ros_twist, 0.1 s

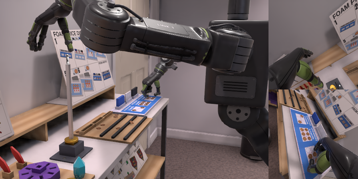R 412 -449 20, -1 -1 -100, 72 70 -1, 20, tips 17 21 107, 17 68 108, 6 44 69, -10 41 62, -22 40 56. L 563 189 325, 0 0 -100, -100 0 0, 96, tips 15 12 123, 21 -106 124, 4 -106 125, -13 -107 122, -28 -104 102. Base. Camera 45 958 395, 30 -93 -22, -95 -31 1

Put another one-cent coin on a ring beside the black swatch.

right_twist: {linear: {x: 0.005, y: 0.120, z: 0.064}, angular: {x: 0.01, y: 0.00, z: 0.25}}
right_gripper: {position: 0.017}
right_thumb: {thumb_x: 0.000, thumb_y: 0.000, thumb_z: 0.000}
right_index: {index_x: 0.000, index_y: 0.000, index_z: 0.000}
right_middle: {middle_x: 0.000, middle_y: 0.000, middle_z: 0.000}
right_ring: {ring_x: 0.000, ring_y: 0.000, ring_z: 0.000}
right_little: {little_x: 0.000, little_y: 0.000, little_z: 0.000}
left_twist: {linear: {x: 0.000, y: 0.000, z: 0.000}, angular: {x: 0.00, y: 0.00, z: 0.00}}
left_gripper: {position: 0.096}
left_thumb: {thumb_x: 0.000, thumb_y: 0.000, thumb_z: 0.000}
left_index: {index_x: 0.000, index_y: 0.000, index_z: 0.000}
left_middle: {middle_x: 0.000, middle_y: 0.000, middle_z: 0.000}
left_ring: {ring_x: 0.000, ring_y: 0.000, ring_z: 0.000}
left_little: {little_x: 0.000, little_y: 0.000, little_z: 0.000}
cmd_vel: {linear: {x: 0.000, y: 0.000}, angular: {z: 0.00}}
